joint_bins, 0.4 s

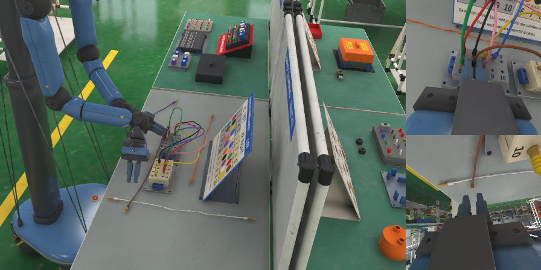R joints 1 0 86 -40 -85 -89, 432 -365 79, 2 -65 -76, 100 2 0, 16. L joints -47 -1 73 -69 -44 88, 495 -21 70, 89 0 -46, 0 -100 0, 9. Torso joints 807. Base. Camera 776 -1648 1189, -6 83 -56, 99 11 6

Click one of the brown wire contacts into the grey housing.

132 129 127 129 130 127 42 128 128 128 128 128 127 0 128 128 128 128
